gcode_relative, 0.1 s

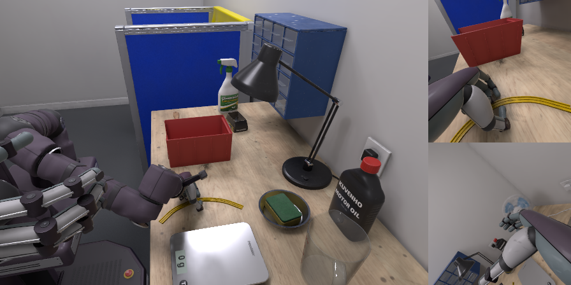R 364 -465 426, 72 70 -1, 70 -72 -1, 114, tips 15 -24 137, 21 109 141, 4 109 141, -13 110 136, -28 111 118. L 563 -143 -3, 43 1 -90, 2 -100 0, 10, tips 16 -23 121, 16 -60 123, 7 -35 80, -9 -32 70, -22 -32 63. Camera 491 -716 591, 17 82 -54, 98 -20 0

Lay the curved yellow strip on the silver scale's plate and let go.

T2 G91 G1 X0.0 Y0.0 Z0.0 A0.0 B0.0 C0.0 S5.1
T2 M100 (index) 1.3 2.0 -0.1
